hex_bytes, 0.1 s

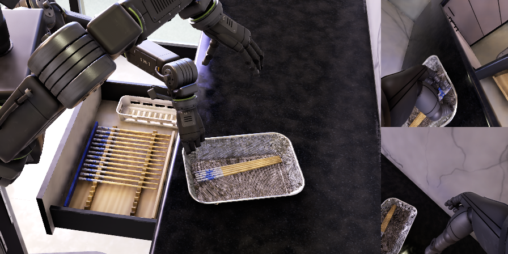R 89 703 865, -1 100 0, 99 1 -12, 81, tips 13 -10 103, 18 89 104, 3 90 105, -11 90 102, -24 88 86. L 6 1097 1004, 9 99 13, -19 -11 98, 4, tips 14 -27 91, 15 -52 92, 5 -37 62, -8 -34 55, -17 -33 50. Base. Camera 1362, 1 71 70, 100 -1 0

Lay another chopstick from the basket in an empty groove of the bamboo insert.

7FC8028008008008000008008008008008008008008008008008008008008008006EE7568147E87E07BDF18800800800800800800800800800800800800800800800800800800
